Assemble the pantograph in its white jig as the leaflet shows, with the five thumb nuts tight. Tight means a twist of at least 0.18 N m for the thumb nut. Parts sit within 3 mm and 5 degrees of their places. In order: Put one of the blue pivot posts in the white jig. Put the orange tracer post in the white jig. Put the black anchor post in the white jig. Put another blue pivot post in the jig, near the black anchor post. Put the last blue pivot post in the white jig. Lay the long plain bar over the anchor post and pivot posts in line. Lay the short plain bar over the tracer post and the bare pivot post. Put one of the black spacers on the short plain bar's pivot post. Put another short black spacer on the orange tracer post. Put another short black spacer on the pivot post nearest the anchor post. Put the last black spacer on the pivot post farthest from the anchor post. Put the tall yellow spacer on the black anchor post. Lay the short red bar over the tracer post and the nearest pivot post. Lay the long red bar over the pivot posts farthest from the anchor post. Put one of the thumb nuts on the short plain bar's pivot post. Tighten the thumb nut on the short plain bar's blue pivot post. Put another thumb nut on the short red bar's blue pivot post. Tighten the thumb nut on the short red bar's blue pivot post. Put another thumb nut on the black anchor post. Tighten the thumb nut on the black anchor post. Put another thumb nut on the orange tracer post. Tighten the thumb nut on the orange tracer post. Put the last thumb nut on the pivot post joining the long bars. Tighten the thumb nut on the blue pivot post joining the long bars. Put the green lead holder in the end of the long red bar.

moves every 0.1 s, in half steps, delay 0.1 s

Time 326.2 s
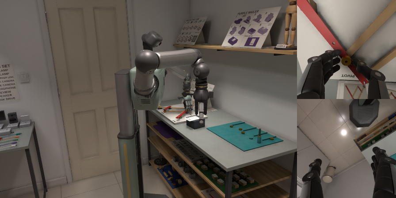C515 R560605534500600499520501598126t500425645i523574647m500574647r477574647e494528501 L582680801499600500449499586032t500525645i523477646m500476647r477476646e525566778

L497498499500394500500
L497498499500396500500
L497498499500396500500
L497496497500396500500e494510502
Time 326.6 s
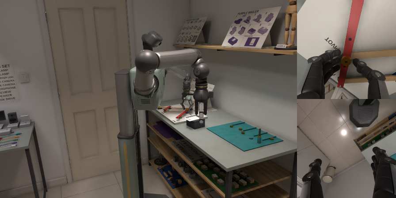C515 R560605534500600499520501598126t500425645i523574647m500574647r477574647e494528501 L582681801500600500406499534032t500525645i523477646m500476647r477476646e525566778

L497496497500396500500
L499498498500396500500
L497498499501394502500
L499498498500396500500t500497500i500501500m500502500r500501500
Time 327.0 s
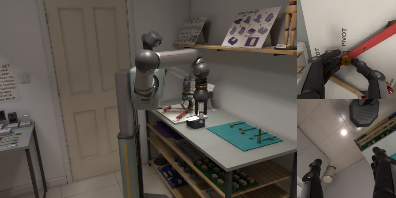C515 R560605534500600499520501598126t500425645i523574647m500574647r477574647e494528501 L582680801499600500409500458032t500525645i523477646m500476647r477476646e524567779

L499498498500396500500t500494500i500504500m500505500r500505500
L497498497500402500500
L497498497500438500500t500494500i500504500m500505500r500505500
Li500504500m500501500r500505500
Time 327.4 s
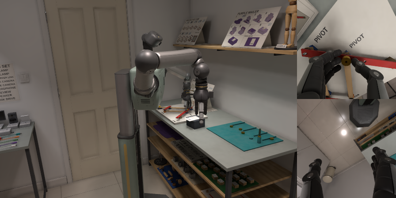C515 R560605534500600499520501598126t500425645i523574647m500574647r477574647e494528501 L582681801500600500462500407024t500521645i523480646m500479647r477481646e524568779

Lt500497499i500501500m500502500r500501500
Lt500493497i500502499m500504498r500502499
L497498499500506500500t500489495i500504498m500507497r500503498
L498498501500542500500m500508497
